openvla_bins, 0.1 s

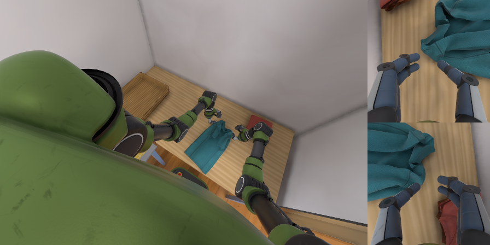R 386 66 926, -8 -16 98, 58 -81 -8, 34, tips 0 -26 145, 12 26 146, -12 25 146. L 257 -30 976, 59 35 73, -58 81 8, 35, tips 0 26 145, 12 -26 146, -12 -26 146. Base. Camera 935, 0 -45 -89

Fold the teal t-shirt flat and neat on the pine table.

122 133 124 127 126 128 72 128 128 128 128 128 128 128 128 128 124 132 124 127 128 128 73 128 128 128 128 128 128 128 128 128 128 128 128
